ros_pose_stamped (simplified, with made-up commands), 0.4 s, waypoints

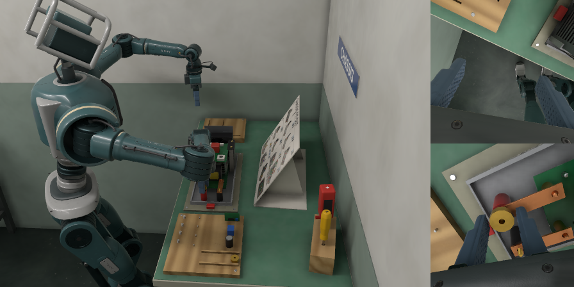R 406 -117 55, -1 0 -100, 61 79 -1, 33. L 524 298 214, 0 0 -100, -24 -97 0, 84. Base. Camera 44 -1335 995, 28 81 -51, 94 -35 -4
right_pose: {position: {x: 0.4061, y: -0.1171, z: 0.0551}, orientation: {x: -0.321, y: -0.947, z: 0.002, w: 0.003}}
right_gripper: {position: 0.0331}
left_pose: {position: {x: 0.5238, y: 0.2979, z: 0.2144}, orientation: {x: 0.993, y: -0.120, z: 0.001, w: 0.001}}
left_gripper: {position: 0.0843}
base: {forward: 0.0000, left: 0.0000, turn_left: 0.000}

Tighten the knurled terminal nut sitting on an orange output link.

right_pose: {position: {x: 0.4060, y: -0.1154, z: 0.0553}, orientation: {x: 0.151, y: -0.989, z: 0.001, w: 0.002}}
left_pose: {position: {x: 0.5236, y: 0.2975, z: 0.2151}, orientation: {x: 0.993, y: -0.120, z: 0.000, w: 0.000}}
base: {forward: -0.0001, left: 0.0002, turn_left: 0.000}
